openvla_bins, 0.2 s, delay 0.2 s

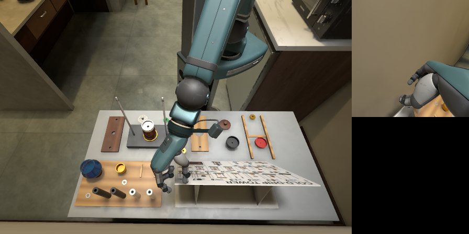R 0 173 440, 27 87 42, -89 40 -24, 20, tips 15 22 124, 15 70 125, 6 43 74. Base. Camera 787, -1 -53 -85

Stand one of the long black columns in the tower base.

94 137 143 129 133 138 51 128 128 128 128 128 128 128 128 128 128 128 128
